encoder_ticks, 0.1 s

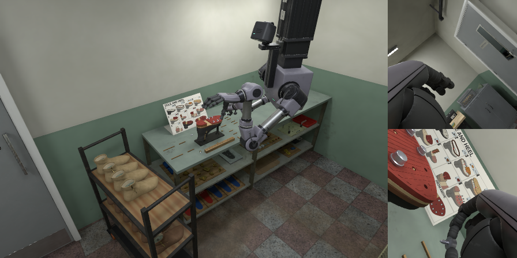R joints -43 31 113 -36 -57 71, 257 -499 174, 1 -40 -92, 81 -53 24, 3, tips 15 32 108, 22 56 110, 5 44 65, -12 42 58, -28 40 53. L joints 44 12 138 1 -105 0, 513 339 673, 63 20 -75, -77 -1 -64, 96, tips 15 12 123, 26 -105 124, 5 -106 125, -16 -106 122, -40 -102 103. Torso joints 658. Base. Camera 679 1362 1232, -5 -84 -54, -100 9 -3
1563,2401,3339,1639,1394,2856,3,15,32,108,22,56,110,5,44,65,-12,42,58,-28,40,53,2547,2188,3619,2054,853,2051,96,15,12,123,26,-105,124,5,-106,125,-16,-106,122,-40,-102,103,658,0,0,2048

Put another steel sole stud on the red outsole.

1598,2349,3356,1564,1373,2736,0,16,36,107,22,51,108,5,44,65,-12,42,58,-27,40,52,2547,2188,3619,2054,853,2051,96,15,12,123,26,-105,124,5,-106,125,-16,-106,122,-40,-102,103,658,0,0,2048
